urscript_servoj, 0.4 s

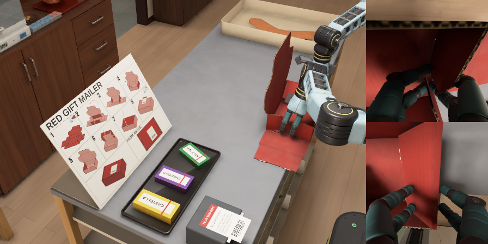R joints 110 37 -111 106 -74 73 -28, 452 -105 901, 0 9 -100, 3 -100 -9, 40, tips 19 -28 131, 19 28 131, -19 28 131, -19 -28 131. L joints 93 25 -99 98 -100 91 164, 483 92 860, 15 21 -97, -2 98 21, 0, tips 18 15 129, 19 1 126, -19 -4 128, -19 10 132. Torso joints 619. Base. Camera 311 1176 1764, 37 -67 -64, -88 -47 -1
servoj([1.9233, 0.6497, -1.9354, 1.8413, -1.2972, 1.2808, -0.4907]) # right
rq_move(163) # right
set_thumb([0.019, -0.028, 0.131]) # right
set_index([0.019, 0.028, 0.131]) # right
set_middle([-0.019, 0.028, 0.131]) # right
set_ring([-0.019, -0.028, 0.131]) # right
servoj([1.6275, 0.4302, -1.7361, 1.7088, -1.7510, 1.5797, 2.8591]) # left
rq_move(255) # left
set_thumb([0.018, 0.015, 0.129]) # left
set_index([0.019, 0.001, 0.126]) # left
set_middle([-0.019, -0.004, 0.128]) # left
set_ring([-0.019, 0.010, 0.132]) # left
set_torso([0.619])
set_base([0.000, 0.000, 0.0000])

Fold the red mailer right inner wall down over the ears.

servoj([1.8958, 0.5462, -1.9906, 1.7922, -1.3655, 1.3102, -0.4368]) # right
rq_move(188) # right
set_thumb([0.018, -0.021, 0.129]) # right
set_index([0.019, 0.015, 0.128]) # right
set_middle([-0.019, 0.014, 0.128]) # right
set_ring([-0.019, -0.017, 0.128]) # right
servoj([1.6253, 0.4293, -1.7373, 1.7076, -1.7515, 1.5771, 2.8571]) # left
set_thumb([0.019, 0.006, 0.126]) # left
set_index([0.019, 0.011, 0.120]) # left
set_middle([-0.019, 0.011, 0.120]) # left
set_ring([-0.019, -0.016, 0.118]) # left
set_base([0.000, 0.000, -0.0006])
